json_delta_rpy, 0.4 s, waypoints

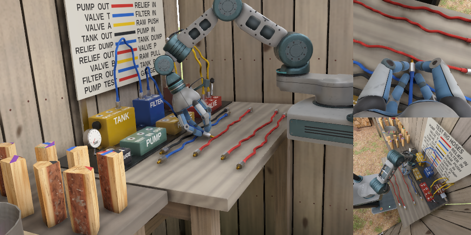R 466 181 37, -42 -22 -88, 22 92 -34, 26, tips 0 -23 158, 24 0 157, 0 22 158, -23 0 158. Base. Camera -335 1281 445, 62 -74 -26, -78 -63 -7

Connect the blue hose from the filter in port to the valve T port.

{"arm": {"position": {"x": 0.1, "y": 0.0, "z": 0.1}, "grip": 0.07, "thumb": {"thumb_x": 0.0, "thumb_y": 7.4, "thumb_z": 0.0}, "index": {"index_x": -7.0, "index_y": 0.0, "index_z": 0.0}, "middle": {"middle_x": 0.0, "middle_y": -8.5, "middle_z": 0.0}, "ring": {"ring_x": 2.4, "ring_y": 0.0, "ring_z": -1.0}}}
